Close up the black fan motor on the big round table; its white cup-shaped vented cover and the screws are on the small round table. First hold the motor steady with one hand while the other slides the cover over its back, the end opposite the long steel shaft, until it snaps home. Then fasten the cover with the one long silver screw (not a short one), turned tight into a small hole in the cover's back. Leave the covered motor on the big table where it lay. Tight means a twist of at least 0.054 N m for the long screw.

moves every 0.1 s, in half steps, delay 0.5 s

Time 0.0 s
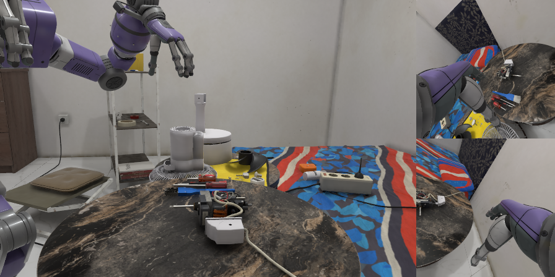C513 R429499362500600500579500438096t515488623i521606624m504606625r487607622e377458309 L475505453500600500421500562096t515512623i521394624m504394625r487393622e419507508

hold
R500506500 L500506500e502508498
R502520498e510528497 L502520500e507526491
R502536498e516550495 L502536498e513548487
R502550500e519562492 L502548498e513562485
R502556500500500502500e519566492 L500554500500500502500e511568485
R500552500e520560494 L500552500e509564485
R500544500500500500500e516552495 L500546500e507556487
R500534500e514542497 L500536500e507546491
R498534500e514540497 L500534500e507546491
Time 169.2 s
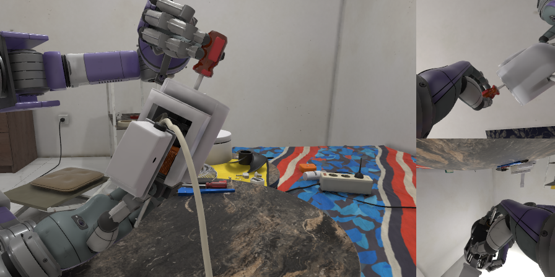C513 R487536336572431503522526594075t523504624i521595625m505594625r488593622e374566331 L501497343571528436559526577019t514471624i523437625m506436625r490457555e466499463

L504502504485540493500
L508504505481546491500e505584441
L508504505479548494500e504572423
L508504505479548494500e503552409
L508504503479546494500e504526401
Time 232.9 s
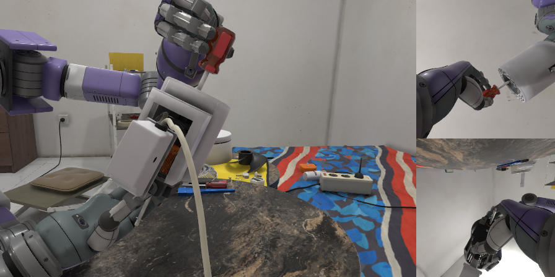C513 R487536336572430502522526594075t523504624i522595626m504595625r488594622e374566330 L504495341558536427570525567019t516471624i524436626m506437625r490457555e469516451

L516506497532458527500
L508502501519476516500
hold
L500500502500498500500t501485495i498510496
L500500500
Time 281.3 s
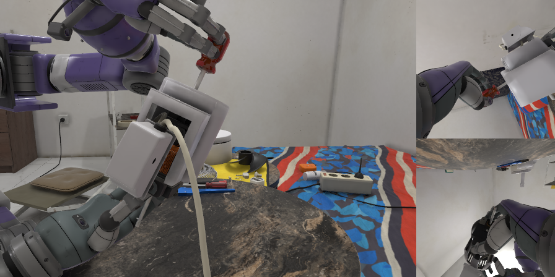C513 R487536336572431502522526594075t522504624i521595626m504595625r487593622e374566330 L502495343584548525469503595018t515470624i524436625m506437625r490457555e469503418

L498502500
Rt499558481 L498502500
hold
hold
hold
hold
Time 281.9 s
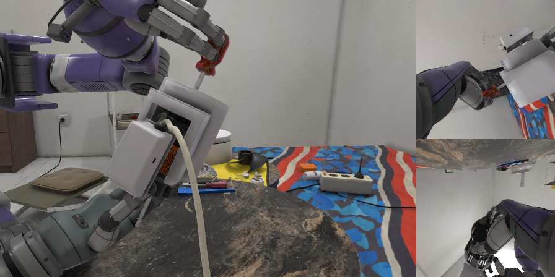C513 R487536336572431502522526594075t522504624i521595626m504595625r487593622e374566330 L502496343584548525469503595018t515470624i524436625m506437625r490457555e469504418

hold
L498502500
L496504498
L494506498
L494508500500502500500
L496506502496514498500
L498506506490528497500
L499506510486534495500
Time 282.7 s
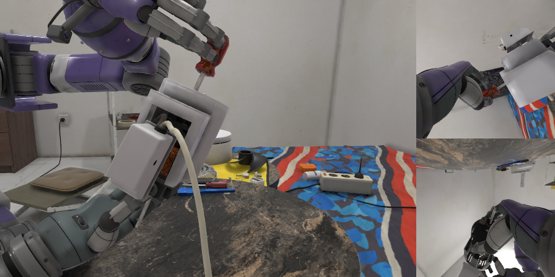C513 R487536336572431502522526594075t524505624i521595626m504594625r488593622e374566330 L501496343584548525469503595018t515470624i524436625m506437625r490457555e469504418

L499506508484538495500
Rt496558482r500490500 L499504508482542495500e502544576
L501506510479548494500e494562577
L503506512479552494500e488570575
L503508512477554494500t506477492i498513496m499512495
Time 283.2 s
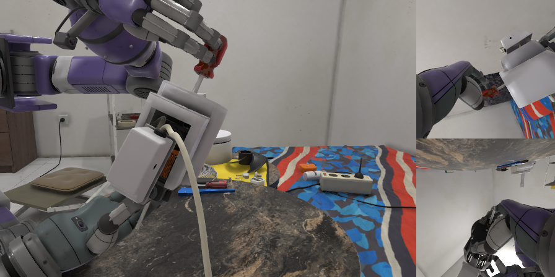C513 R487537336572431502522526594075t525505624i521595626m504594625r488593622e374566330 L501497343587548514480508598018t513470624i524436625m506436625r490457555e470507424

L503506510477552492500
L503506510479546494500
Rt495558482 L505506508482542495500
L508508505484540495500t507476492e490512527
L508506505484536495500e491544491
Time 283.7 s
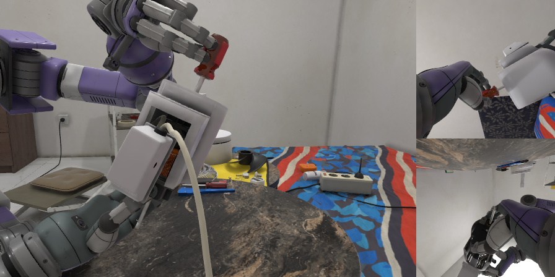C513 R487536336572431502522526594075t525505624i521595626m504594625r487593621e374566330 L501497343587542475516523596018t513469624i524437625m506436625r490457555e469521443

L506506504484536495500e489568463
L508508503482540495500
L508508503479546494500
L506508502479546494500
Rt494558482 L506506500481542493500
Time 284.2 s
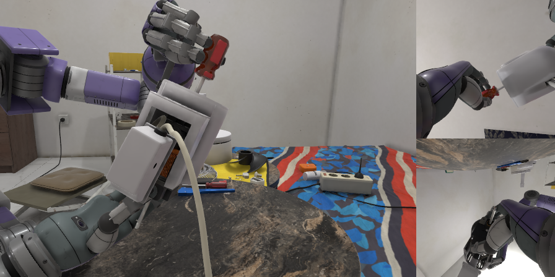C513 R487536336572431502522526594075t524505624i521595626m504594625r487593621e374566330 L502498344567527430559538571018t513470624i523437625m505436625r490457555e466524458

L506506500483536493500
L504506500486532495500t507475491
L500504498492520497500
L498502498
hold
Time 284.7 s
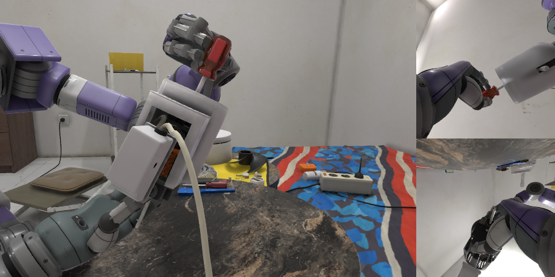C513 R487536336572431502522526594075t524505624i521595626m504594625r487593621e374566330 L503498344536510407582544537018t513470624i523437625m505436625r490457555e464538444

hold
L502498500
L504490500
L504488502
L502488502500498500500
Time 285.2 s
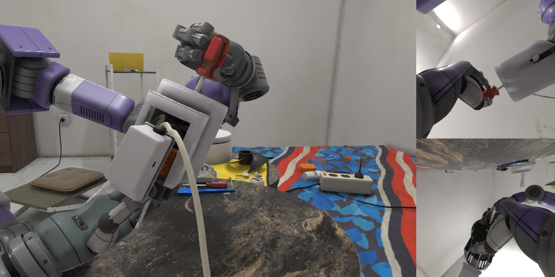C513 R487536336572431502522526594075t524505624i521595626m504594625r487593621e374566330 L503498344515499401589543513018t514470624i523437625m505437625r490457555e465535432

L500490502506482502500
L494492500514464503500
L488494499522450504500
L486494497525442506500
L486492497523448506500t503475491i498514495m500509496e504454580
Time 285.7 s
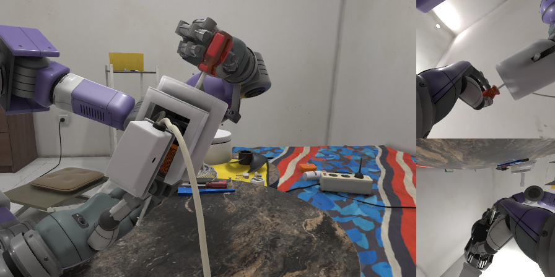C513 R487536336572430502522526594075t523504624i521595626m504594625r487593621e374566330 L504497344515500401589543513018t515470624i523437625m505437625r490457555e466534432

L488492497518458505500
L490496497516462503500
L490496497516464503500
L490496495518460505500
L493496493521450508500
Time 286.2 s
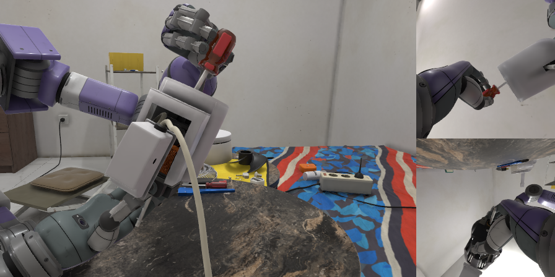C513 R487536336572430502522526594075t523504624i521595626m504595625r487593621e374566330 L504496344552517416574540554018t517470624i523436626m505438624r490457555e465534449

L497492490521442508500t502475491e516486428
L499490490523438508500e517470406
L499492486529428512500e512454375
L499496484531418514500e500440350
L497496484531420512500e484432355
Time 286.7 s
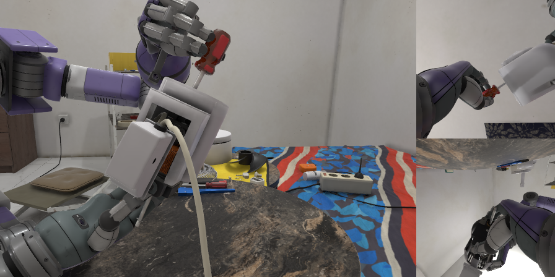C513 R487536336572431502522526594075t523504624i521595626m504595625r487593621e374566330 L502496344577532445547530583018t517470624i523436625m506438624r490457555e467520456

L497498488527432510500e472434380
L499498490523442510500e468444402
L501500492519454509500t501475491
L500500496510474505500
hold
